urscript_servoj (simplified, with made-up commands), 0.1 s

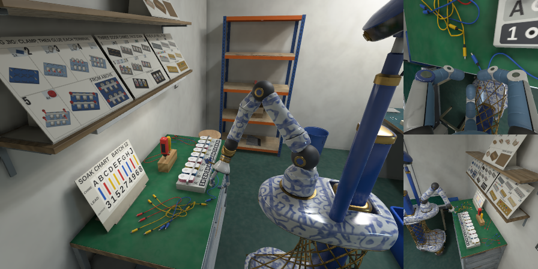R joints 31 37 9 126 63 29 36, 455 -33 82, 26 45 -86, -43 -74 -52, 26, tips 0 -21 133, 18 11 133, -18 10 132. Torso joints 589. Base. Camera 305 870 837, 21 -87 -43, -97 -24 0
servoj([0.5469, 0.6527, 0.1515, 2.1985, 1.1069, 0.5053, 0.6275])
rq_move(208)
set_thumb([0.000, -0.021, 0.133])
set_index([0.018, 0.011, 0.133])
set_middle([-0.018, 0.010, 0.132])
set_torso([0.589])
set_base([0.000, 0.000, 0.0000])

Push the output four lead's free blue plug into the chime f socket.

servoj([0.5553, 0.6667, 0.1691, 2.2027, 1.1456, 0.4796, 0.6076])
set_thumb([0.000, -0.022, 0.133])
set_index([0.018, 0.011, 0.132])
set_middle([-0.017, 0.010, 0.132])
